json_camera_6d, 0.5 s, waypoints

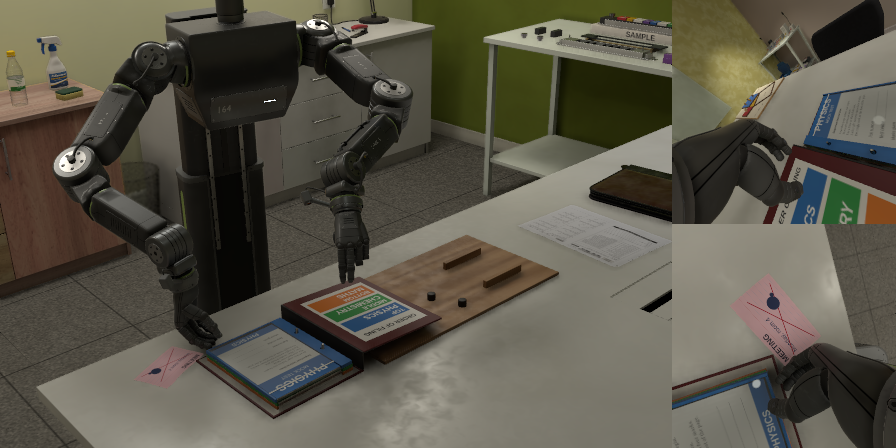R -241 223 1681, 76 65 0, -56 65 51, 19, tips 12 24 105, 18 55 105, 4 55 105, -11 55 102, -23 57 92. L 18 95 1679, 4 94 33, -10 -32 94, 34, tips 12 -16 104, 20 -63 106, 5 -63 105, -8 -34 56, -18 -33 50. Base. Camera 920, -3 -91 -41
{"right": {"position": [-0.241, 0.223, 1.681], "rotation": [-0.326, 0.392, -0.860, -0.557, 0.655, 0.510], "gripper": 0.019, "thumb": [0.012, 0.024, 0.105], "index": [0.018, 0.055, 0.105], "middle": [0.004, 0.055, 0.105], "ring": [-0.011, 0.055, 0.102], "little": [-0.023, 0.057, 0.092]}, "left": {"position": [0.018, 0.095, 1.679], "rotation": [-0.994, 0.071, -0.079, -0.098, -0.321, 0.942], "gripper": 0.034, "thumb": [0.012, -0.016, 0.104], "index": [0.020, -0.063, 0.106], "middle": [0.005, -0.063, 0.105], "ring": [-0.008, -0.034, 0.056], "little": [-0.018, -0.033, 0.050]}, "base": [0.000, 0.000, 0.000]}

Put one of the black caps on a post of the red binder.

{"right": {"position": [-0.243, 0.224, 1.680], "rotation": [-0.326, 0.392, -0.860, -0.558, 0.655, 0.510], "gripper": 0.018, "thumb": [0.012, 0.023, 0.104], "index": [0.018, 0.054, 0.105], "middle": [0.004, 0.055, 0.105], "ring": [-0.011, 0.055, 0.102], "little": [-0.023, 0.057, 0.092]}, "left": {"position": [0.019, 0.095, 1.679], "rotation": [-0.994, 0.071, -0.079, -0.098, -0.321, 0.942], "gripper": 0.035, "thumb": [0.012, -0.016, 0.104], "index": [0.020, -0.063, 0.106], "middle": [0.005, -0.063, 0.105], "ring": [-0.009, -0.034, 0.056], "little": [-0.018, -0.033, 0.051]}, "base": [0.000, 0.000, 0.000]}
